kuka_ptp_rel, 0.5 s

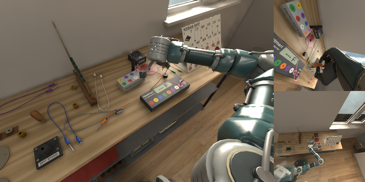R joints 84 77 -85 119 39 -91 24, 488 -428 205, -12 -70 -70, 99 -3 -14, 2, tips 18 34 107, 18 56 108, 7 45 63, -10 43 56, -22 42 50. Torso joints 636. Base. Camera 120 -45 594, 57 -33 -76, -51 -86 0

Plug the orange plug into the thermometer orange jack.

PTP_REL {A1 -11.24, A2 3.88, A3 -7.09, A4 5.30, A5 -20.34, A6 0.82, A7 14.47}
GRIP(0.0)
